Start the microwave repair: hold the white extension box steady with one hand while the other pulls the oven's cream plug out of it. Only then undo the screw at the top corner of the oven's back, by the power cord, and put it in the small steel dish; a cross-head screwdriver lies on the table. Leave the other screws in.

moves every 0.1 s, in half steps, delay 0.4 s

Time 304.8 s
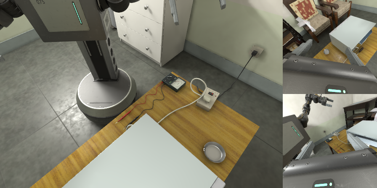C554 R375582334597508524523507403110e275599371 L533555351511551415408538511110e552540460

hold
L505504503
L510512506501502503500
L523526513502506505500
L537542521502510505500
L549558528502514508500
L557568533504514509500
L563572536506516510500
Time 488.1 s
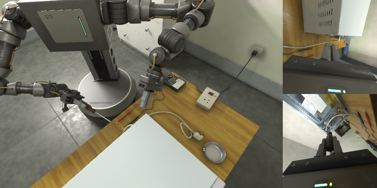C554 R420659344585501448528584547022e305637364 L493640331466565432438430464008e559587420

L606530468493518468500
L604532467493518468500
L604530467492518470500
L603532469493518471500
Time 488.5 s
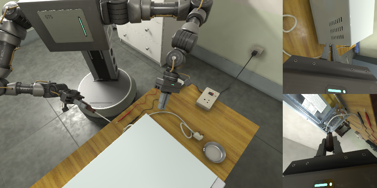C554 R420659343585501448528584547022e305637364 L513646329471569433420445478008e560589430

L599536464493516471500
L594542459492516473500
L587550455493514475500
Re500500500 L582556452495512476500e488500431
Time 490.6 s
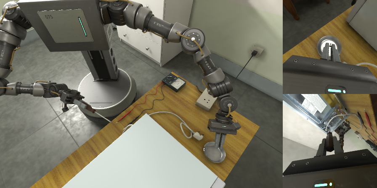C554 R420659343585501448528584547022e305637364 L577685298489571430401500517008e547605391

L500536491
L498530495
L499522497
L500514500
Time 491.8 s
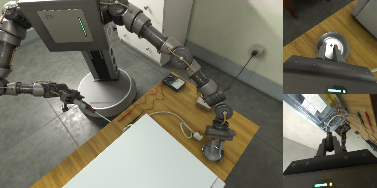C554 R420659343585501448528584547022e305637364 L577698295488571430401500517024e537621384

hold
hold
hold
hold
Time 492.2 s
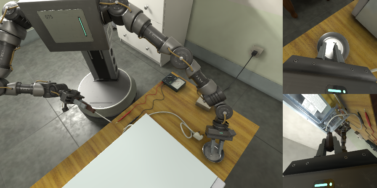C554 R420659343585501448528584547022e305637364 L577698295489571430401500517024e537621384

hold
hold
hold
L498496499
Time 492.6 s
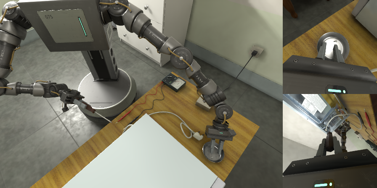C554 R420659343585501448528584547022e305637364 L577698295489571430401500517024e537621384

L497490501
L501474503
L502456505
L504436509
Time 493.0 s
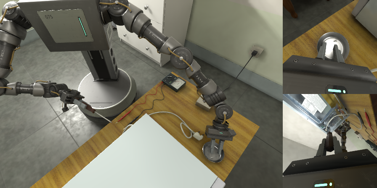C554 R420659343585501448528584547022e305637364 L576698295488571431401500517024e538621384

L503424515
L504412521
L501406526
L491402527500504500500
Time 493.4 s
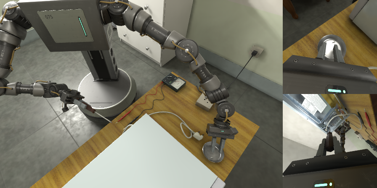C554 R420659343585501448528584547022e305637364 L577689296489571430401500517024e544609388

L477402528502510497500
L455410530504518493500
L436418528508524491500
L420428528509530489500
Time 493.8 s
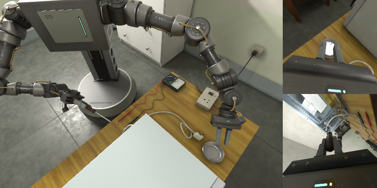C554 R420659343585501448528584547022e305637364 L577673300489571430401501517024e551596396

L411432528508534486500
L406440527508534486500
L405442526510534487504
L405448526510534487500
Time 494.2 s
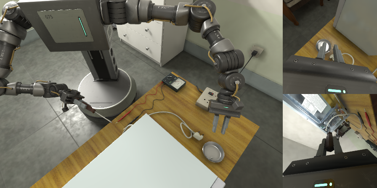C554 R420659343585501448528584547022e305637364 L567654307484574434405505530024e556586409

L405452526508536486511
L405458526508536486500
L403462525510534487505
L401466524510534487500
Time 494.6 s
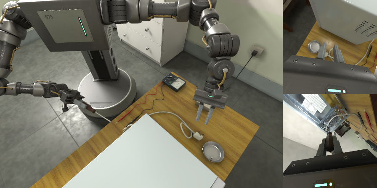C554 R420659343585501448528584547022e305637364 L545641314476580445418513555028e557581414

L401470524510534487500e484460463
L399474523510536487500
L400478522510534487500
L402484523510534487500
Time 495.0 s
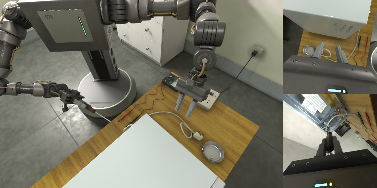C554 R420659343585501448528584547022e305637364 L527633319473585454433517572040e557578412

L402490523508534486500
L400494522508534486500
L400498522510534487500e455452438
L401502520510534487500
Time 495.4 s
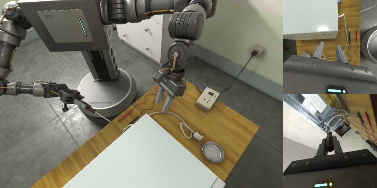C554 R420659343585501448528584547022e305637364 L504628325472591468458518589040e551568401

L401506520508534486500
L400512522508534486500
L401514520508534486500
L401520520508534486500e416468425
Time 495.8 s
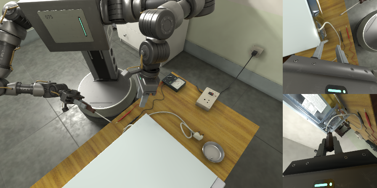C554 R420659343585501448528584547022e305637364 L486627329475594479480516597040e545561392

L401522517507534488500e408474427
L401528517509534489500e401484428
L402532515510534487500
L400538514508534486500
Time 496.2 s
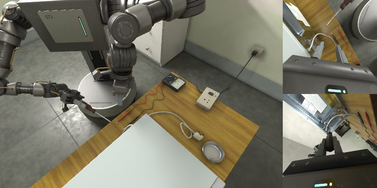C554 R420659343585501448528584547022e305637364 L465630334482598490506511599040e531553376

L400540514507532488500
L408540512507530488500
L421536510506526490500
L442528509504520493500
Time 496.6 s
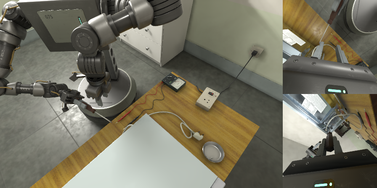C554 R420659343585501448528584547022e305637364 L444636337490600500531503595040e509549361

L465516505502512497500
L485508503501506498500
hold
hold
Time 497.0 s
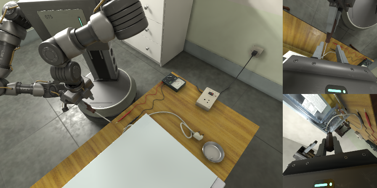C554 R420659343585501448528584547022e305637364 L425645340500600506550495586040e484552350

hold
L500504500
L500512500
L502526501e496510495
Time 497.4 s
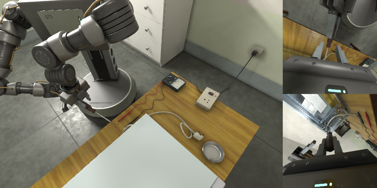C554 R420659343585501448528584547022e305637364 L422646341501600506554494584040e477553348

L503534499
L500538500
L502540501
L502534501
L501526503
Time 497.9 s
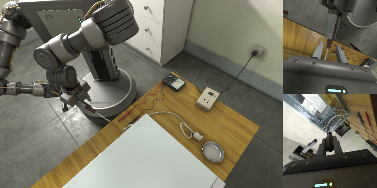C554 R420659343585501448528584547022e305637364 L422649341501600506554494584040e477554348

L499516502
L500510500
L500504500
hold
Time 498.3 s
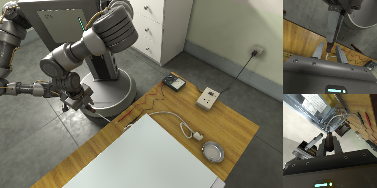C554 R420659343585501448528584547022e305637364 L423657341501600506554494584040e476560346

L500500500500500500460
hold
hold
hold
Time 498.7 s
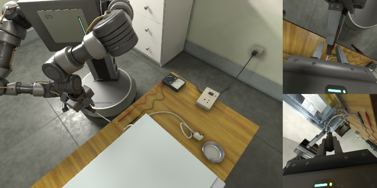C554 R420659343585501448528584547022e305637364 L423660341501600506554494584040e475562345

hold
hold
hold
hold
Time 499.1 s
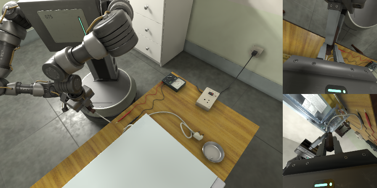C554 R420659343585501448528584547022e305637364 L423660341501600506554494584022e475562345

R501500503501498498516
hold
R500500500500500500500
hold
R496500502
R489500507
R475498516
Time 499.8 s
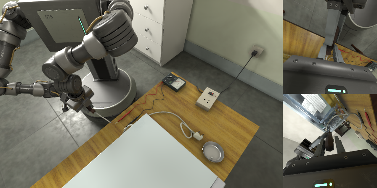C554 R420659344585500448528583548038e305637364 L423660341501600506554494584021e475562345

R458498525
R443500532e436512540
R428500537e421510550
R417500540 L498500499498498499500
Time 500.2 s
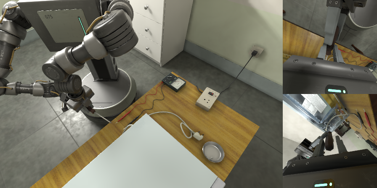C554 R419659344585501448528583547038e304637365 L423660341501600506554494584021e475562345

R415498541e413492561 L496502495497494501500
R419498537e414488566 L490506490496488500500
R428498530 L485510482494480499500
R444500521 L480514475492472498500
